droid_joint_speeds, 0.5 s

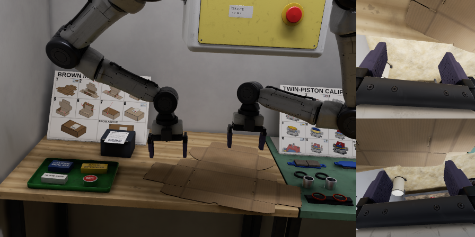R joints 6 25 -52 113 27 -100 64, 259 -99 168, -14 2 -99, -11 -99 0, 94. L joints 47 42 -114 120 31 -63 91, 223 158 148, -1 -9 -100, -11 -99 9, 94. Torso joints 661. Base. Camera -915 237 664, 94 -9 -33, -7 -100 6

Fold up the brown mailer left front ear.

[0.00, 0.00, 0.00, 0.00, 0.00, 0.00, 0.00, 0.00, 0.00, 0.00, 0.00, 0.00, 0.00, 0.00, 0.00, 0.00, 0.000, 0.006, 0.077, -0.343]
